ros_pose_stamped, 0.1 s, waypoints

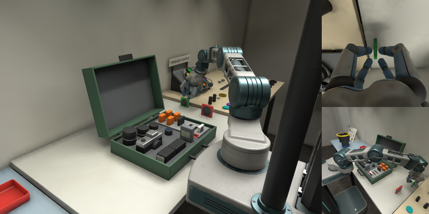R 561 -554 81, 34 -1 -94, 69 68 24, 31, tips 0 -25 158, 25 0 157, 0 25 157, -25 0 158. Base. Camera -92 680 563, 53 -76 -38, -81 -58 4
pose: {position: {x: 0.5613, y: -0.5540, z: 0.0814}, orientation: {x: 0.393, y: 0.903, z: 0.065, w: 0.161}}
gripper: {position: 0.0307}
thumb: {thumb_x: 0.0000, thumb_y: -0.0251, thumb_z: 0.1577}
index: {index_x: 0.0250, index_y: 0.0000, index_z: 0.1572}
middle: {middle_x: 0.0000, middle_y: 0.0246, middle_z: 0.1573}
ring: {ring_x: -0.0251, ring_y: 0.0000, ring_z: 0.1575}
base: {forward: 0.0000, left: 0.0000, turn_left: 0.000}

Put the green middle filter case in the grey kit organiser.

pose: {position: {x: 0.5725, y: -0.5559, z: 0.0534}, orientation: {x: 0.395, y: 0.902, z: 0.065, w: 0.160}}
gripper: {position: 0.0304}
thumb: {thumb_x: 0.0000, thumb_y: -0.0245, thumb_z: 0.1576}
index: {index_x: 0.0254, index_y: 0.0000, index_z: 0.1573}
middle: {middle_x: 0.0000, middle_y: 0.0250, middle_z: 0.1574}
ring: {ring_x: -0.0244, ring_y: 0.0000, ring_z: 0.1579}
base: {forward: 0.0001, left: 0.0000, turn_left: 0.000}
